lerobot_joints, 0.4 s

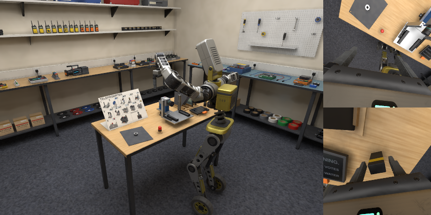R joints 103 98 -125 104 -97 69 -5, 295 -502 55, 0 0 -100, 23 -97 0, 64. L joints 154 57 -121 101 -54 109 -139, 350 300 437, 0 0 -100, 0 -100 0, 110. Torso joints 433. Base. Camera -478 1480 874, 52 -76 -39, -82 -57 -1
{"right_j1.pos": 102.9, "right_j2.pos": 98.0, "right_j3.pos": -125.1, "right_j4.pos": 104.0, "right_j5.pos": -97.4, "right_j6.pos": 69.1, "right_j7.pos": -5.3, "right_grip.pos": 58, "left_j1.pos": 154.0, "left_j2.pos": 57.2, "left_j3.pos": -120.6, "left_j4.pos": 100.9, "left_j5.pos": -53.8, "left_j6.pos": 109.1, "left_j7.pos": -139.3, "left_grip.pos": 100, "t1.pos": 433.0, "forward.pos": 0.0, "left.pos": 0.0, "turn_left.pos": 0.0}

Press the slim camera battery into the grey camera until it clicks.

{"right_j1.pos": 102.9, "right_j2.pos": 97.9, "right_j3.pos": -125.1, "right_j4.pos": 104.0, "right_j5.pos": -97.4, "right_j6.pos": 69.1, "right_j7.pos": -5.3, "right_grip.pos": 25, "left_j1.pos": 153.9, "left_j2.pos": 57.2, "left_j3.pos": -120.5, "left_j4.pos": 100.9, "left_j5.pos": -53.8, "left_j6.pos": 109.1, "left_j7.pos": -139.3, "left_grip.pos": 100, "t1.pos": 433.0, "forward.pos": -0.2, "left.pos": 0.0, "turn_left.pos": 0.0}
